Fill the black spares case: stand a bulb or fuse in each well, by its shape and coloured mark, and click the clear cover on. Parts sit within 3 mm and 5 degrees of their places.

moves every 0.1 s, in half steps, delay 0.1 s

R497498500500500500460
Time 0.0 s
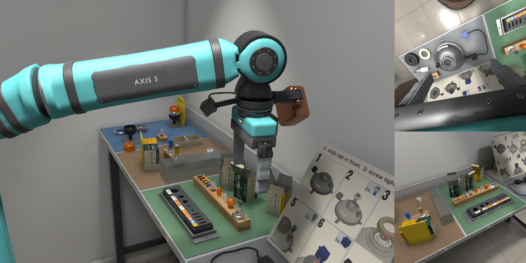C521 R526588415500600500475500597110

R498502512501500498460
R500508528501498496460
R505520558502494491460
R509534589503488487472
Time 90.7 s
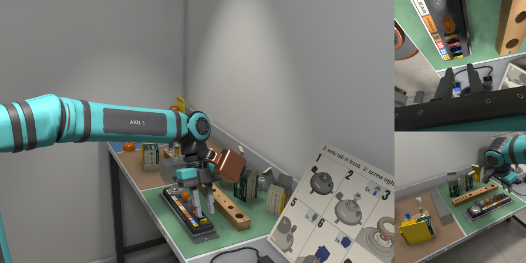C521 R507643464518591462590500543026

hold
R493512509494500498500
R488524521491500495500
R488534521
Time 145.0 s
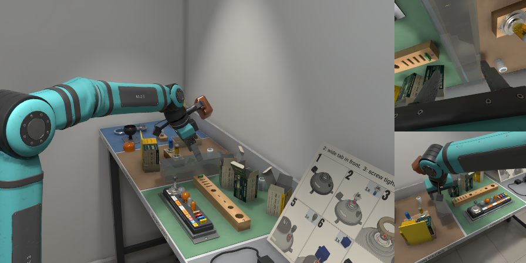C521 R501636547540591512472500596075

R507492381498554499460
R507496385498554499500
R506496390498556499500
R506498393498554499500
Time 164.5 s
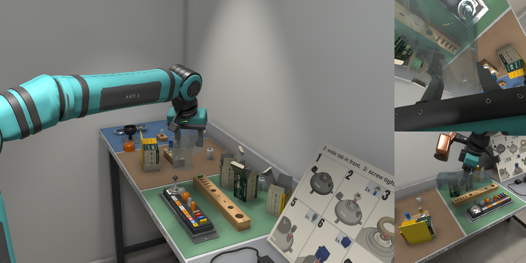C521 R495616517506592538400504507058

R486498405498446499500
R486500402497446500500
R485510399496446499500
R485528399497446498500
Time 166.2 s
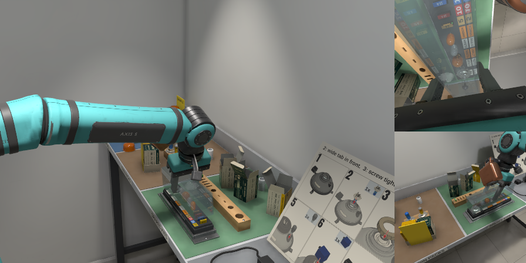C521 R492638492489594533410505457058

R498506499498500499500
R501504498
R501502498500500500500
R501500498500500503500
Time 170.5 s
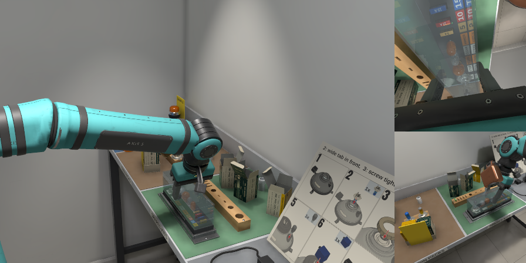C521 R493644492482591538410500457076

R498498499
R498496499500500500500
R498494499
R498482499
R498466499
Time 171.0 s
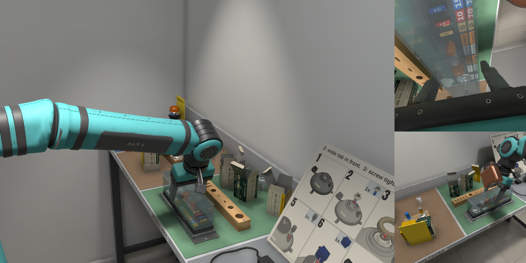C521 R493644492481591538410500457076

R500436497
R501412493
R511398473
R520400452
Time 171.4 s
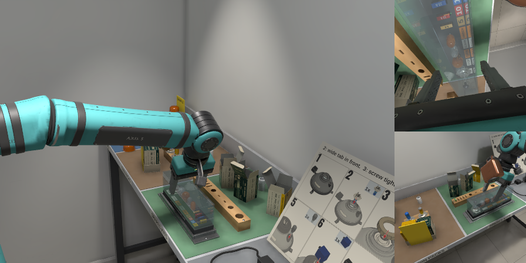C521 R493633491481591538410500457076

R531416428
R539434416
R535452420
R527468437
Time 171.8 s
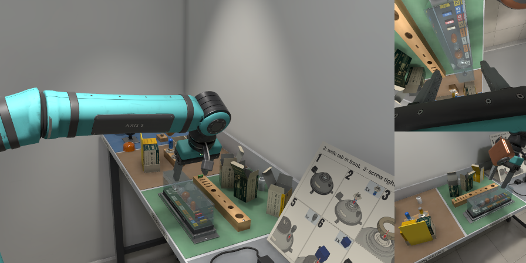C521 R499621480481590538410500457076

R517480460
hold
hold
hold
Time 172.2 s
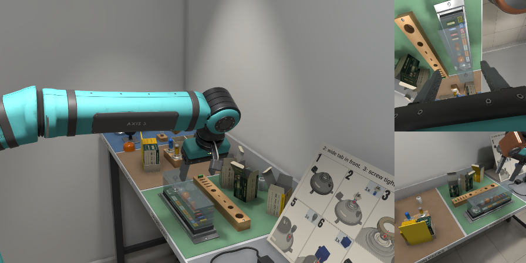C521 R501619475481590538410500457076

hold
hold
hold
hold
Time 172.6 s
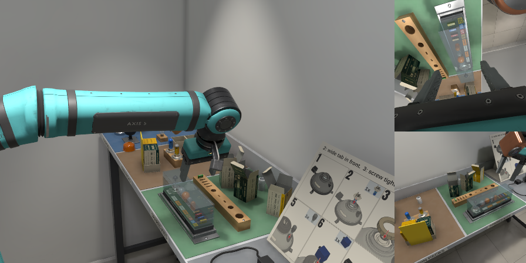C521 R501619475481591538410500457076

hold
hold
hold
hold
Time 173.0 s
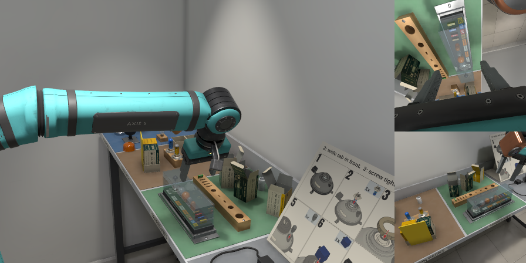C521 R501619475481591538410500457076

done
